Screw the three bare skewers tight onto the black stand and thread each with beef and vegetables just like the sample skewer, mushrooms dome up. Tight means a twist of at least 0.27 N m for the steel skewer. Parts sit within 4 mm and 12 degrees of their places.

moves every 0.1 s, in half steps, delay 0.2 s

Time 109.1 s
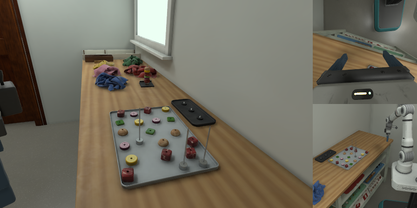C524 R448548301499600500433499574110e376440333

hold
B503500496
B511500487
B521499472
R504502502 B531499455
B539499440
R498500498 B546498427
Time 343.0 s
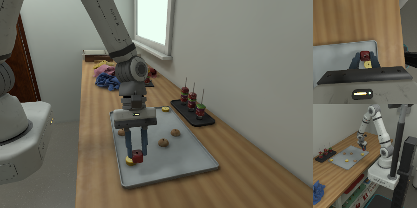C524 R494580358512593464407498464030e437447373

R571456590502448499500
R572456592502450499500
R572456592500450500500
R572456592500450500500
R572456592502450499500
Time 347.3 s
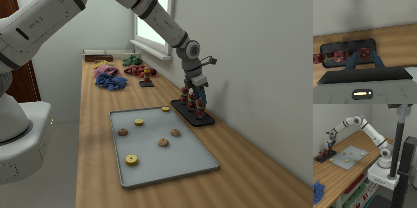C524 R549574435536593509527499404046e456467398

R401518475500548500500
R400524478501552502500
R400524478501554502500
R400524476498554501500
R398526477498554501500
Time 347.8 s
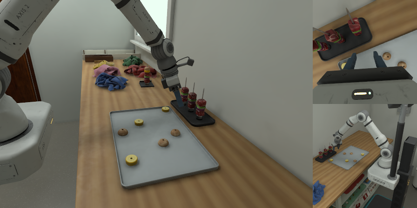C524 R524577429537593495490499401052e443457399

R398526477500554500500
R400526476500552500500
R405530478501542502500
R415534483501532502500
R438528486501520502500
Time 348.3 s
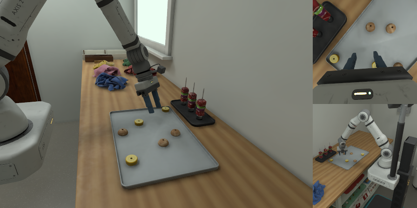C524 R498584423531592478446499416052e435454403

R462520492
R483512496
hold
R498500501
hold
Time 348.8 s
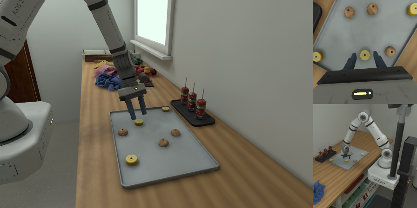C524 R486589420528593475437499423052e434454405

hold
hold
R501518502
R501534502
R501538502
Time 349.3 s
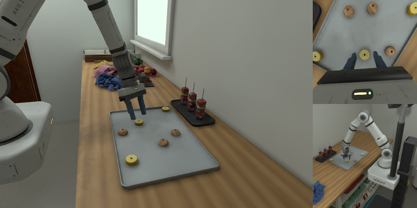C524 R486590420528593475437499422052e435455406

R502530499
R499516498
hold
hold
R500500500500500500482
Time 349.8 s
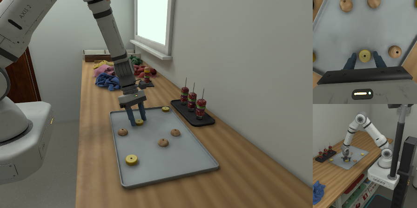C524 R486597421528593475437498422052e438458409

R500500500
hold
hold
hold
hold
hold
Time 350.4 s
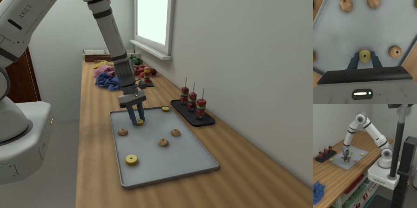C524 R486597421528593475437498422037e438458409

hold
R501478502
R507456506500498500500
R525434524500486500500
R545424542500476500500
R560422558500468500500
R564426562499466498500
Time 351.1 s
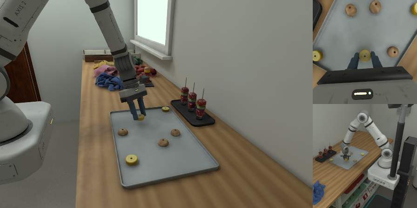C524 R489589422529593476440498420037e435455406

R567430563499464498500
R568430567500462500500
R568430565500462500500
R568432565500462500500
R572442570500460500500
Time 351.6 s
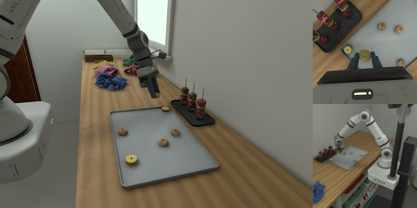C524 R507568440535593487470498405037e432452403

R576454575500458500500
R579470578500456500500
R580482580501456497500
R577494579501456497500
R573502574502458499500
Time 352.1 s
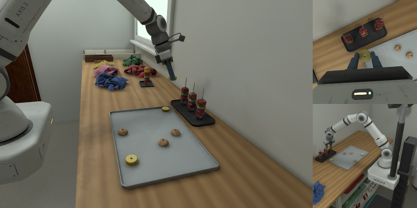C524 R526556459536593501507498400037e441460408

R556504557500468500500
R537502537500478500500
R516500517
R506500504
R502500499501500497500
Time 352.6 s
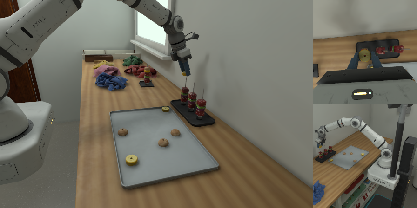C524 R541556474535593511535498406037e450472414

hold
hold
hold
R502508499
R501520497
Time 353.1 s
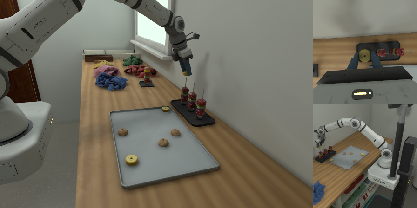C524 R541556474536593512535498406037e450471414

R501534497
R502542499
R500552500
R500558500
R499548498
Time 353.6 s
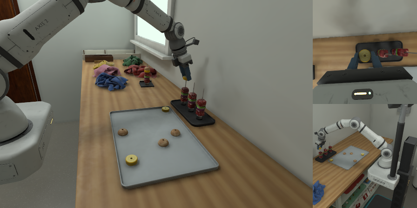C524 R542565474536593512535498406035e452474415

R499532498
R499514498
R499506498500500500517
hold
hold
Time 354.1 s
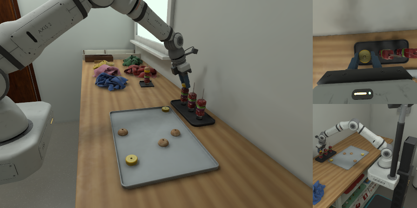C524 R542572474536593512535498406035e454477417

hold
hold
hold
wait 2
R481492495
R457484485
